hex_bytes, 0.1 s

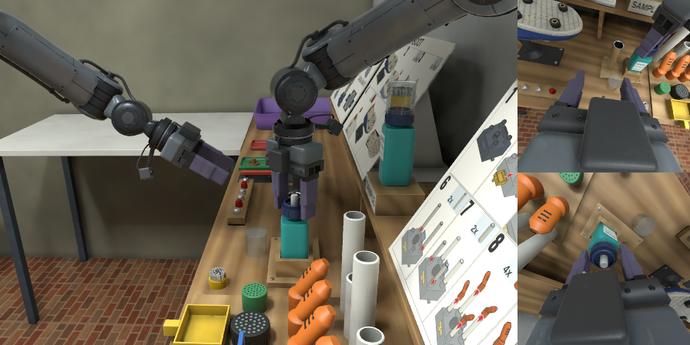R 55 338 745, 1 100 0, -67 0 75, 56. L -81 311 873, 85 53 -6, -7 0 -100, 68. Base. Camera 477, -1 34 94, 100 3 0

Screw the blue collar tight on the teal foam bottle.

7FF80080080780C76EA61800800800800800800475800800800
